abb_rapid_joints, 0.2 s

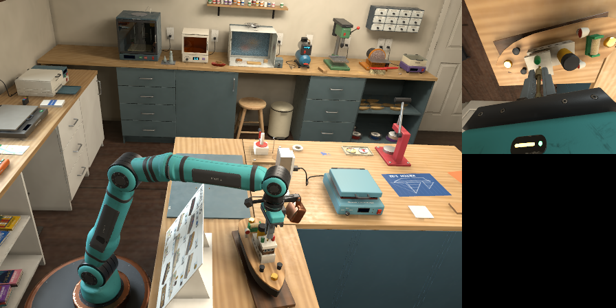R joints 18 15 70 0 95 -29, 765 -228 209, 0 0 -100, -20 98 0, 13. Base. Camera 537 -1240 1127, 6 86 -51, 100 -4 6
MoveAbsJ [17.9,14.6,70.3,0.0,94.7,-29.2], vmax, fine, tool0;
g_MoveTo 13.2;
Set_base [0.0,0.0,0.0];

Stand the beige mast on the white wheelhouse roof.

MoveAbsJ [17.8,14.5,70.4,0.0,94.7,-29.1], vmax, fine, tool0;
g_MoveTo 9.3;
Set_base [0.0,0.2,0.0];
